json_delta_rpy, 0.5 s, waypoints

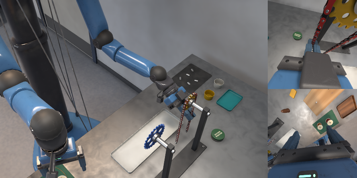R 678 -215 295, 2 0 -100, -38 -92 -1, 94. L 706 329 140, 86 10 -50, 11 -99 0, 8. Camera 1093 -289 1032, -54 43 -73, 63 78 0

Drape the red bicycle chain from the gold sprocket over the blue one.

{"right": {"position": {"x": -0.1, "y": 0.3, "z": 0.2}}, "left": {"position": {"x": -4.3, "y": 41.0, "z": 70.7}, "rotation": {"roll": 0.0, "pitch": -0.2, "yaw": 0.0}, "grip": 0.08}}
